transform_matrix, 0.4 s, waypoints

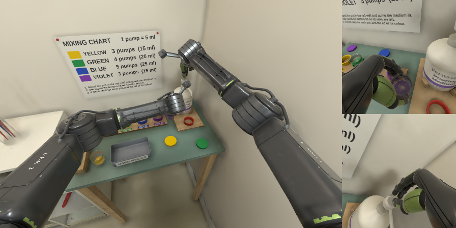R 756 -68 242, 25 -2 -97, 96 -15 25, 3, tips 15 38 124, 23 56 126, 6 55 125, -10 41 66, -22 39 60. L 632 6 105, 37 -28 -89, -61 -79 0, 43, tips 15 -15 124, 24 -72 125, 6 -72 126, -10 -43 56, -22 -41 51. Base. Head 0 43. Camera 108 1 577, 73 0 -68, 0 -100 0
right matrix: 0.147 0.957 0.251 0.756 0.989 -0.146 -0.021 -0.068 0.017 0.252 -0.968 0.242; gripper: 0.003; thumb: 0.015 0.038 0.124; index: 0.023 0.056 0.126; middle: 0.006 0.055 0.125; ring: -0.010 0.041 0.066; little: -0.022 0.039 0.060
left matrix: 0.703 -0.608 0.369 0.632 -0.539 -0.794 -0.282 0.006 0.465 -0.001 -0.885 0.105; gripper: 0.043; thumb: 0.015 -0.015 0.124; index: 0.024 -0.072 0.125; middle: 0.006 -0.072 0.126; ring: -0.010 -0.043 0.056; little: -0.022 -0.041 0.051
base: 0.000 0.000 0.000
head: 0.001 0.750

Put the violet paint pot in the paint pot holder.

right matrix: 0.147 0.957 0.251 0.757 0.989 -0.147 -0.020 -0.068 0.018 0.251 -0.968 0.242; index: 0.024 0.056 0.125; middle: 0.006 0.056 0.125; ring: -0.010 0.040 0.066; little: -0.021 0.039 0.059
left matrix: 0.761 -0.517 0.391 0.671 -0.457 -0.856 -0.242 0.075 0.460 0.006 -0.888 0.098; gripper: 0.028; thumb: 0.015 -0.028 0.123; index: 0.023 -0.065 0.124; middle: 0.006 -0.067 0.124; little: -0.021 -0.041 0.052
